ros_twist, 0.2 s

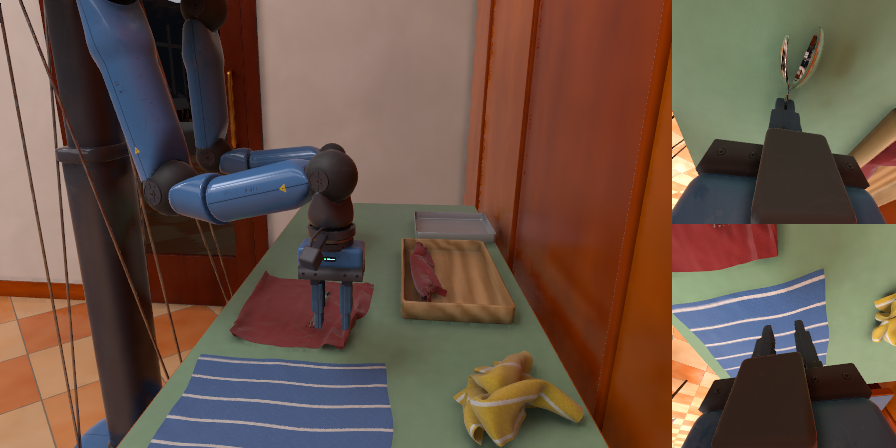R 473 -370 109, 0 0 -100, 100 0 0, 30. L 396 213 41, 0 0 -100, 100 6 0, 2. Base. Camera 568 -1043 468, -12 95 -29, 99 13 -1

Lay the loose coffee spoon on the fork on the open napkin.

right_twist: {linear: {x: 0.000, y: 0.000, z: 0.000}, angular: {x: 0.00, y: 0.00, z: 0.00}}
right_gripper: {position: 0.030}
left_twist: {linear: {x: 0.000, y: 0.000, z: -0.028}, angular: {x: 0.00, y: 0.00, z: 0.00}}
left_gripper: {position: 0.000}
cmd_vel: {linear: {x: 0.000, y: 0.000}, angular: {z: 0.00}}
